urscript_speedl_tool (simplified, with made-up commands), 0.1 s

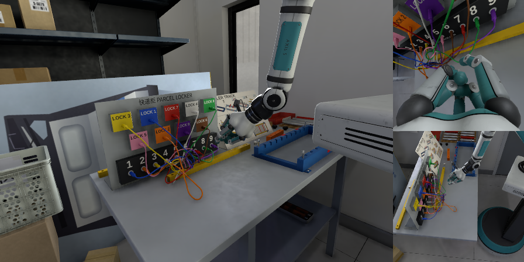R 79 247 736, -64 65 41, 53 76 -38, 26, tips 0 17 122, 16 -5 147, -15 -21 74, 13 -14 97, -16 -5 146. Base. Camera 386, -2 27 96, 100 7 0

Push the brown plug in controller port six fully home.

speedl(in_tool([0.003, -0.020, -0.196, -0.06, -0.11, 0.02]), a=5)
rq_move(203)
set_thumb([0.000, -0.003, -0.013])
set_index([0.000, 0.000, 0.000])
set_middle([0.000, 0.000, 0.000])
set_ring([0.000, 0.000, 0.000])
set_little([0.000, 0.000, 0.000])
set_base([0.000, 0.000, 0.00])
